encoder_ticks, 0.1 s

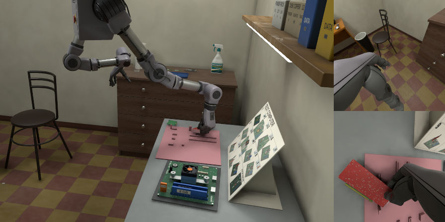R joints 31 1 44 0 -84 67, 500 -257 34, -36 55 -76, 21 -74 -64, 0, tips 14 37 124, 21 51 125, 5 52 124, -11 40 59, -27 38 55. L joints -29 -2 123 -27 -100 139, 219 359 139, 39 3 -92, 69 -67 27, 96, tips 15 12 123, 26 -105 124, 5 -106 125, -16 -106 122, -40 -102 103. Torso joints 618. Base. Camera -223 -1499 713, 36 85 -38, 93 -37 4
2401,2054,2544,2047,1098,2808,0,14,37,124,21,51,125,5,52,124,-11,40,59,-27,38,55,1718,2027,3449,1740,916,3635,96,15,12,123,26,-105,124,5,-106,125,-16,-106,122,-40,-102,103,618,0,0,2048

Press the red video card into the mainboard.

2393,2052,2565,2044,1086,2810,0,16,49,120,20,46,123,5,49,122,-11,41,58,-27,38,54,1718,2027,3449,1740,916,3635,96,15,12,123,26,-105,124,5,-106,125,-16,-106,122,-40,-102,103,618,0,0,2048
